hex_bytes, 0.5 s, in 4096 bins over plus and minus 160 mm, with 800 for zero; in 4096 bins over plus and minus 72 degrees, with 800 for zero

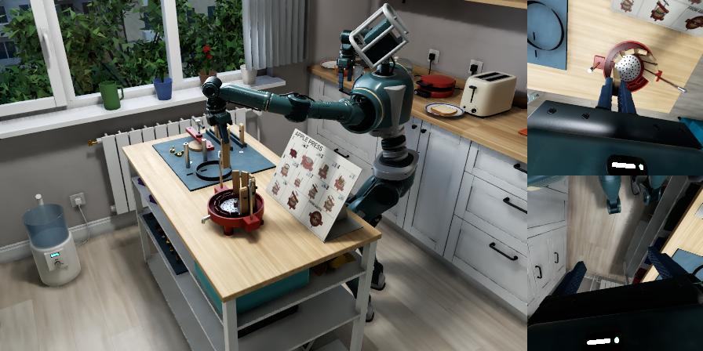R 384 640 2041, 1 100 0, -49 0 -87, 110. L -149 682 1488, 15 99 8, 50 -1 -87, 11. Base. Camera 1000, 0 49 87, 100 1 0

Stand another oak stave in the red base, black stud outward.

800800800800800800000734807C91803805802FFE800800800
